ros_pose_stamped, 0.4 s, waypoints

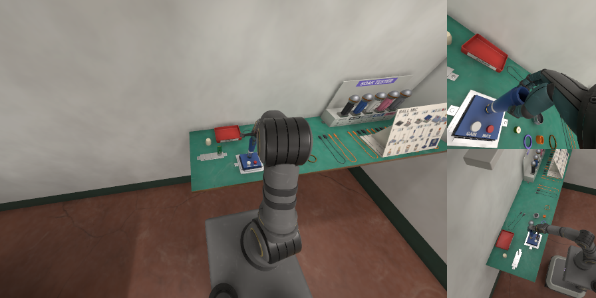R 513 -112 968, 0 1 -100, 94 -35 0, 35, tips 13 15 104, 20 62 105, 5 62 105. Base. Camera 14 145 1558, 62 -12 -78, -18 -98 0
pose: {position: {x: 0.5133, y: -0.1120, z: 0.9676}, orientation: {x: -0.822, y: -0.569, z: -0.001, w: 0.003}}
gripper: {position: 0.0349}
thumb: {thumb_x: 0.0125, thumb_y: 0.0148, thumb_z: 0.1043}
index: {index_x: 0.0202, index_y: 0.0624, index_z: 0.1051}
middle: {middle_x: 0.0053, middle_y: 0.0622, middle_z: 0.1054}
base: {forward: 0.0000, left: 0.0000, turn_left: 0.000}

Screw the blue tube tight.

pose: {position: {x: 0.5135, y: -0.1121, z: 0.9671}, orientation: {x: -0.922, y: -0.386, z: 0.003, w: 0.002}}
gripper: {position: 0.0200}
thumb: {thumb_x: 0.0147, thumb_y: 0.0247, thumb_z: 0.1025}
index: {index_x: 0.0191, index_y: 0.0576, index_z: 0.1045}
middle: {middle_x: 0.0052, middle_y: 0.0574, middle_z: 0.1043}
base: {forward: 0.0000, left: -0.0001, turn_left: 0.000}
